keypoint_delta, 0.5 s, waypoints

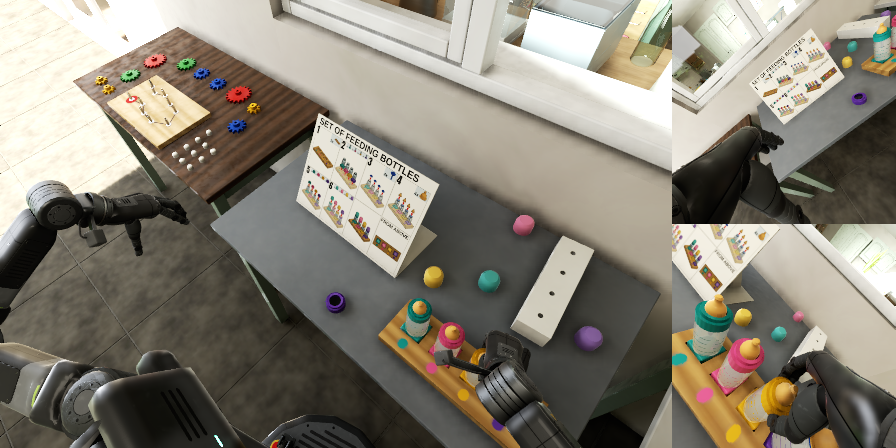R 227 832 232, -1 100 0, 45 1 89, 44, tips 15 17 124, 24 76 125, 6 75 125, -11 43 56, -22 42 50. L -461 680 490, 1 100 0, -72 0 -69, 96, tips 15 12 123, 21 -106 124, 4 -106 125, -13 -107 122, -28 -104 102. Base. Camera 974, -8 81 58, 100 10 0

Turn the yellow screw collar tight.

R498501502488500535520499462t504534490i498481496m499483494r500500500l501499500 L500500501500501499500501499 B500500500
